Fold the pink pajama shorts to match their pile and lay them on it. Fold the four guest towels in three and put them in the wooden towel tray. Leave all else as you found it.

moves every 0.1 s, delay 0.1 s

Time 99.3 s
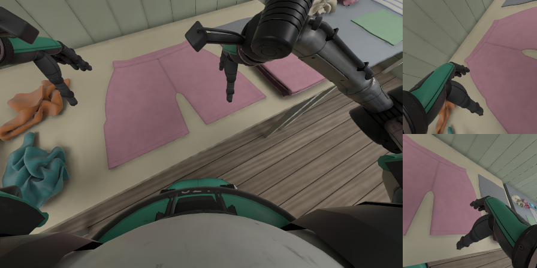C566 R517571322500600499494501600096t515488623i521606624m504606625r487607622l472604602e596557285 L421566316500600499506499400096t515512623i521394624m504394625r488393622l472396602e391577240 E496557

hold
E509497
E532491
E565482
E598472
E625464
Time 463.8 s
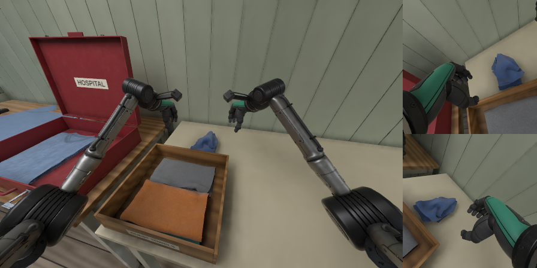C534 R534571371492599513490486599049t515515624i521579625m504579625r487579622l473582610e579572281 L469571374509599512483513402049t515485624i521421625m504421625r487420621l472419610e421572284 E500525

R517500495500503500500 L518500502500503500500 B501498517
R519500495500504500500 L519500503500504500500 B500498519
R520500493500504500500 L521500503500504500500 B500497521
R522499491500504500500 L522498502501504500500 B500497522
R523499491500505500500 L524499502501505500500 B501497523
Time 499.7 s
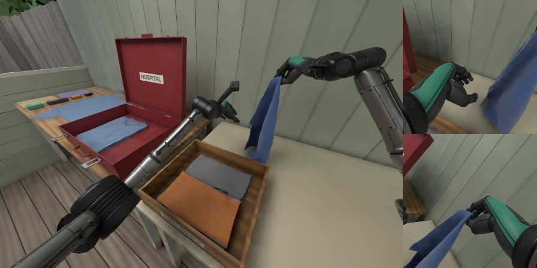C534 R574531381492579561490438578000t518548620i526559626m504559625r487552622l473555610e601563271 L537565378572566521513517402033t515478624i521429626m504429626r487428621l472426609e449571288 E500525

L513497501499492486500e504501499
L513498501499492487500e505501499
L513498500498492487500e506500499
L511499500498494490500e506500499
L507498501499496493500e505500499
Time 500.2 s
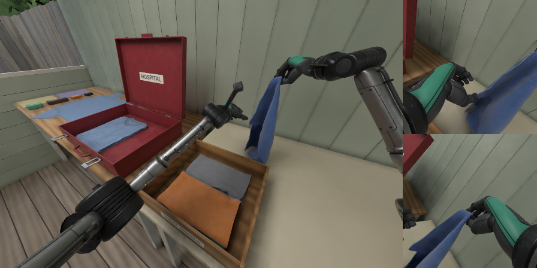C534 R574531381492579561490439578000t518548620i526559626m504559625r487552622l472555610e601563271 L544564378582548530530508405033t515478624i521429626m504429626r487428621l472426609e452571287 E500525

L503499500500497496500e502500499
hold
hold
hold
hold
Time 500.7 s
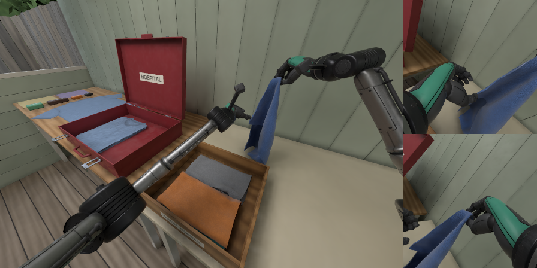C534 R574532381492579561490439578000t518548620i526559626m504559625r487552622l472555610e601563271 L546563379584543534535505406033t515478624i521429626m504429626r487428621l472426609e453572287 E500525

hold
L503501500
L507502499e502496502
L511504499500501500500e503494503
L512505501e505493503
L513506502e507491503
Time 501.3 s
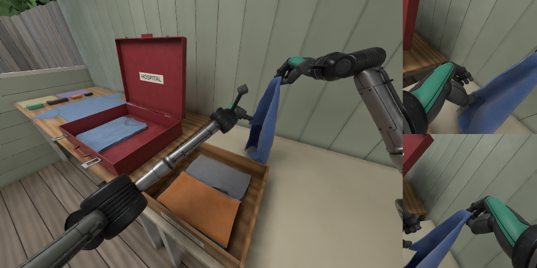C534 R574531381492579561490439578000t518548620i526559626m504559625r487552622l472555610e601563271 L550565379584543533534505406033t515478624i521429626m504429626r487428621l472426609e454570288 E500525

L512506503e507488504
L513506504e507486504
L512505505e509486504
L510504505e508488503
L506503503t500497500i500503500m500503500r500502500l500503500e505491502
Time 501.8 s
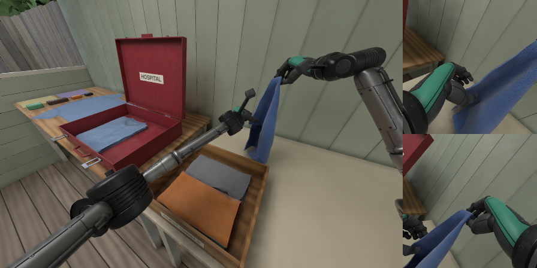C534 R574532381492579561490439578000t518548620i526559626m504559625r487552622l472555610e601563271 L556568381584543533534506406033t515478624i521429626m504429626r487428621l472426609e458564290 E500525

L503501501t500494499i500504499m500502499r500503500e502494502
L501500499t500498500i500503500m500503500r500502500l500502500e499495502
L501499498t500496499i500503499m500502499r500504500l500504500e498495502
Lt501487497i500507499m500504499r500506500l500506500e497495502
L500500498t500497500i500504500m500504500r500504500l500504500
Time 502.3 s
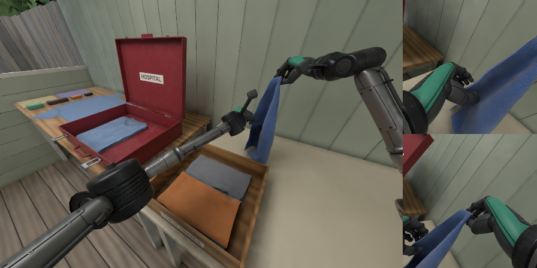C534 R574531381492579561490439578000t518548620i526559626m504559625r487552622l472555610e601563271 L558569381584543533534506406024t515473624i521433625m504433625r487432621l472430609e459560291 E500525

L500500498t500500501i500502501m500504501r500505500l500505500e497496502
Lt499502502i500502501m500504501r500504500l500504500e497494502
L500498498t500499501i500503500m500504500
Lt500499500i500502500m500501500r500503500l500503500
Lt501490497i500506498m500504499r500501500l500501500
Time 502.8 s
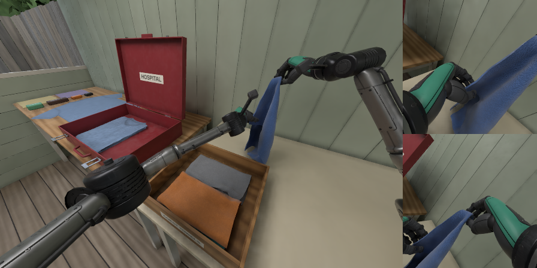C534 R574532381492579561490439578000t518548620i526559626m504559625r487552622l472555610e601563271 L558569380584543533534505406014t515468624i521439625m504439625r487439621l472437609e457559291 E500525

Lt500498500i500501500m500501500
L500500500t500499500i500501500r500505500l500504500
Lt501490497i499506499m500503499l500505500
Lt503474488i499515494m500508496r500505500l500505500
Lt504468484i499518492m501510496r500503500
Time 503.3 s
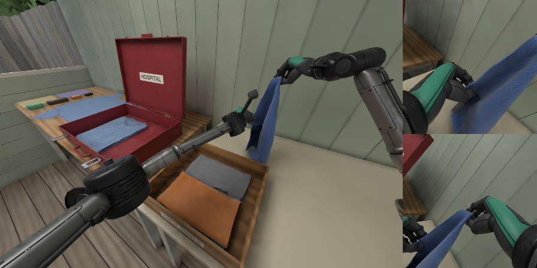C534 R574532381492579561490439578000t518548620i526559626m504559625r487552622l472555610e601563271 L558569380584543533534505406001t516460622i521444624m504442625r487444622l472442609e457559291 E500525

Lt504472485i499517492l501502500
Lm500507497
Lt504472485i500519492m500508497r500502500l500502500
Ll500502500
Lt506472484m501508497r500502500l500502500
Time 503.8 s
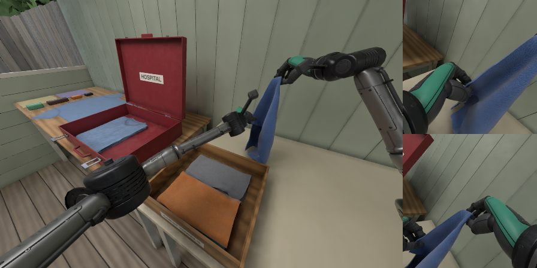C534 R574532381492579561490439578000t518548620i526559626m504559625r487552622l472555610e601563271 L558569380584543533534505406000t514456621i516444624m504445624r487447622l472445609e457559291 E500525

Lt506471484i503520492
Lm501509496r500501500l500501500
Li500521491r500501500l500501500
Lt501471484i493518492m501508497r500502500l500502500
hold
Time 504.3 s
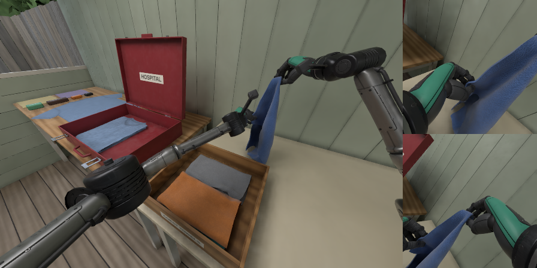C534 R574532381492579561490439578000t518548620i526559626m504559625r487552622l472555610e601563271 L558569380584543533534505406000t517455621i522445625m504449623r487449622l472447609e457559291 E500525

Li499522490
Lt504471483m500508497r500501500l500501500
hold
Lr500501500l500501500
hold
